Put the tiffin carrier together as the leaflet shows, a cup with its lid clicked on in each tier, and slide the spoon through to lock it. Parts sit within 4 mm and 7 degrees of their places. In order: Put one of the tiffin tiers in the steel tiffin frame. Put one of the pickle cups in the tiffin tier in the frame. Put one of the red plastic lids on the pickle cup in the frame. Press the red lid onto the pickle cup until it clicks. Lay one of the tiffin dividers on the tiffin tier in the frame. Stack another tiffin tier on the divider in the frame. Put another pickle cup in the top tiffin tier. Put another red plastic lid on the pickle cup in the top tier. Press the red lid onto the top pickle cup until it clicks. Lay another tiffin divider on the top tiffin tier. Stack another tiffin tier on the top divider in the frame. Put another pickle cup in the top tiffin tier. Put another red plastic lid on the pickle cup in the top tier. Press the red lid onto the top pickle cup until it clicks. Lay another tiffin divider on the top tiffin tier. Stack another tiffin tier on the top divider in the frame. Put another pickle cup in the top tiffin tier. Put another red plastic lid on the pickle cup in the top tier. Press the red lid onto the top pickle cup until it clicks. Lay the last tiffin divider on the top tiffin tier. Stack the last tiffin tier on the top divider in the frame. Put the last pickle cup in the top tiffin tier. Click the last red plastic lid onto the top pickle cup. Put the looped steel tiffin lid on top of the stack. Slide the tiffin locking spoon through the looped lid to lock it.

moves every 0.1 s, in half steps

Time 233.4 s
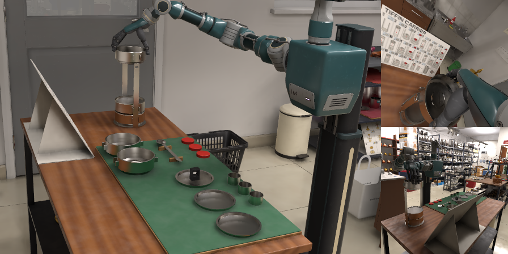C520 R441606752494600499400494496096t515480619i521613620m504614621r487611620l472605602e545587769

R503506498
R503506498
R503508498
R503508498
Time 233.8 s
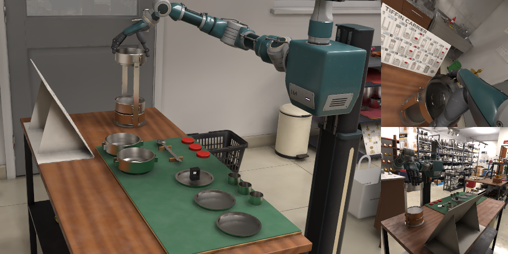C520 R441608752494600499400494496096t515480619i521613620m504614621r487611620l472605602e546586770

R503508498
R503506498
R503506498
R503508498
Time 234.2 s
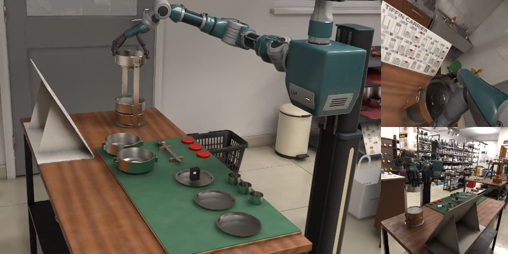C520 R441610752494600498400494496096t515480619i521613620m504614621r487611620l472605602e547586770

R503506498
hold
hold
hold
R503518501
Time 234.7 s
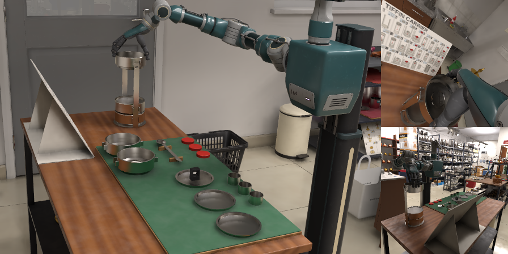C520 R441611752493600498400493496096t515480619i521613620m504614621r487611620l472605602e547585770

R502540499
R502562499t496519504r502489503
R503574498
R503582498
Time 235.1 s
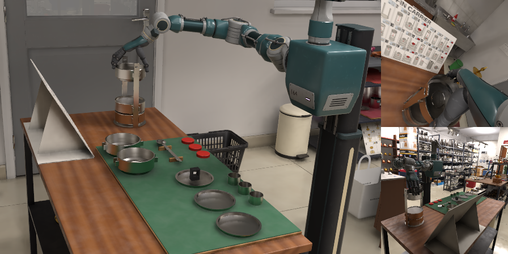C520 R441625752494600499400494496096t515481619i521613620m504614621r487611620l472605602e549584771

R502582499
R502578499
R502572499
R502554496
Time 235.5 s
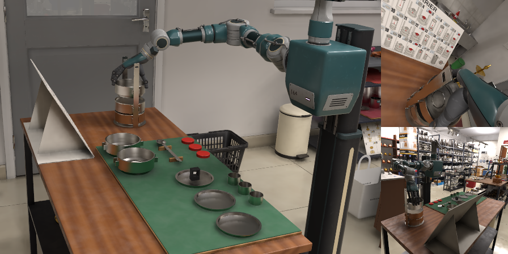C520 R441642752494600499400494496096t515481619i521613620m504614621r487611620l472605602e549584771

R502536496
R503520498
R502512499
R502508499
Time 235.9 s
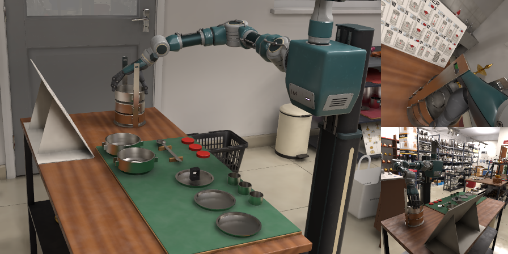C520 R441647752494600499400494497096t515481619i521613620m504614621r487611620l472605602e548585771

R503508498
R503506498
hold
R502502499500498500500t497518504m501492502r502488504
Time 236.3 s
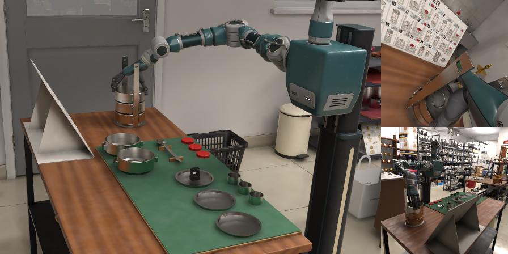C520 R441647752493600499400493496096t515481619i521613620m504614621r487611620l472605602e548585771

hold
hold
R502498499
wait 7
Rt496517504i498486504m501493501r501490503
Rt497508502i499493502m501497500r501495502l500501500
Rt500499500i500501500m500501500r501500500
Rt500499499m500501499r500501499
Rt500498499i500501499m500501499r500501499l500502499
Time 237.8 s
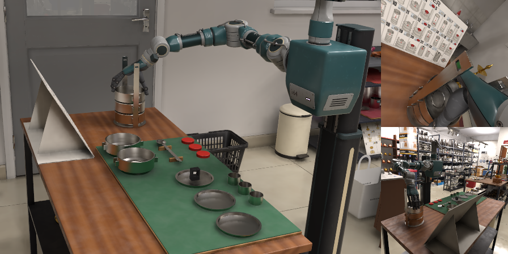C520 R441647752493600499400493496096t516479619i521616619m504616620r487612620l472605602e548585771

Rt499499498i500501498m500502498r500502499l500502498
Rt499498499i500503498m500503498r500503498l500503498
Rt499494496i500506496m500505497r500509493l501506495
Rt498494496l500511491
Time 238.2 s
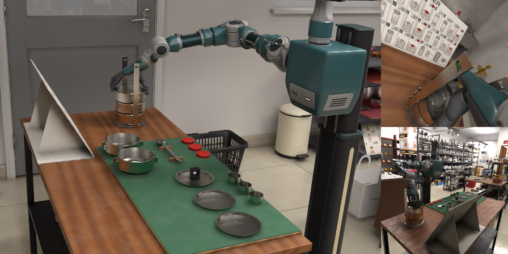C520 R441647752493600498400493496096t516475616i521619617m504619618r487617617l473608600e548585771

Rt496497497i500502498m500502498
Rt500500499
R503490498l499504497
R503478498l499504497
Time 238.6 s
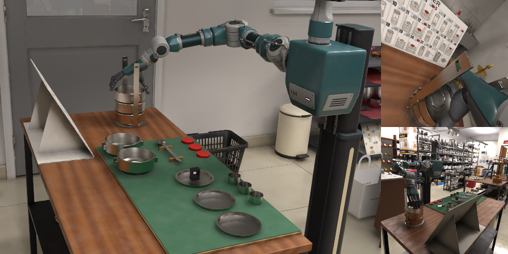C520 R441647752493600499400493496096t514474614i521621615m504621616r487622612l472615594e548585771

R503470498t501499500
R503468498
R503474498
R503484498
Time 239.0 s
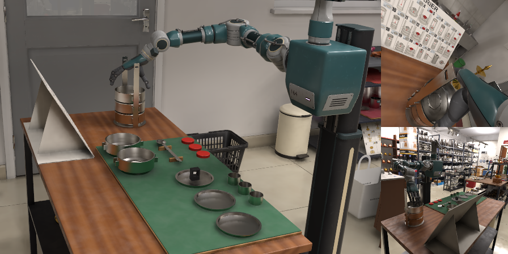C520 R441641752493600498400493496096t515473614i521621615m504621616r487622612l472617593e549584771

hold
R502496499
hold
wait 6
Rt500503502i500496503m500498502r500491503l499500500
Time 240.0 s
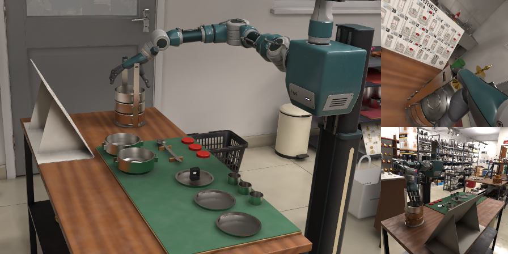C520 R441640752493600498400493496096t515473614i521621615m504621616r487622612l472617593e549584771

Rt500508505i501490507m501493505r500459504l501479512
Rt500512508i502486509m502488508r502426480l504442508
Rt499512506i502487507m502488507r503434455l507428479
Rt500508504i501494503r504466454l506450456
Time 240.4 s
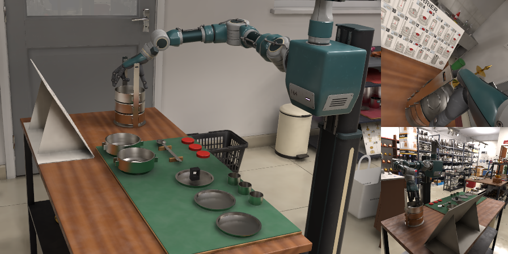C520 R441640752493600498400493496096t515484622i523607624m506610624r489547593l475556599e549584771

Rl504483462
Rl501498486
Rr500500498l501500498
R503486498r500500498l500500498
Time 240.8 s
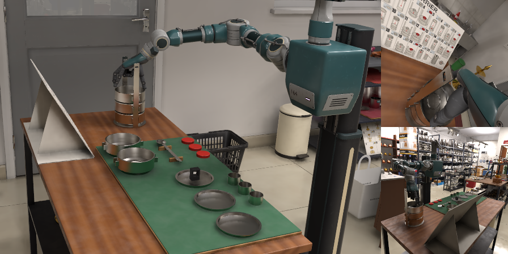C520 R441640752493600498400493496096t515488623i524606624m506607625r490540568l479538563e549584771

R503464498l500501497
R502434499
R502408499500502500500
R503392498
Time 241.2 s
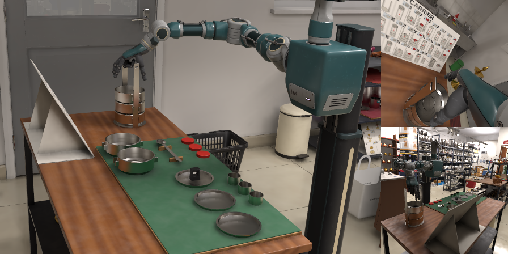C520 R441628752493600498400493496096t515488623i524606624m506607625r490540566l478539560e550583771

R504386495
R511400484500498500500t500510501i500495501m500494500
R524424465500494500500t500515501i500489501m500488500
R539452440500492500500t500514500i500488500m500487500
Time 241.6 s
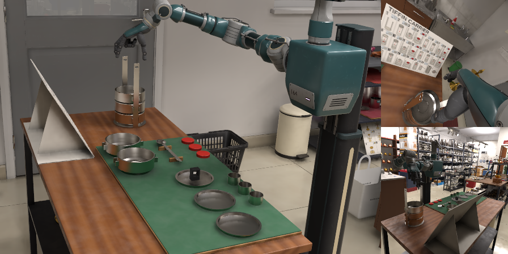C520 R443608749493600498400493494087t515498624i523599626m506600625r490540566l478539560e547585770

R554476418502490499500t500512500i500489500m500487500
R562492404502486499500t500507500i500488500m500488500
R562498401500486500500t500507500i500494500m500490500
R560500400499486498500i500495500m500495500
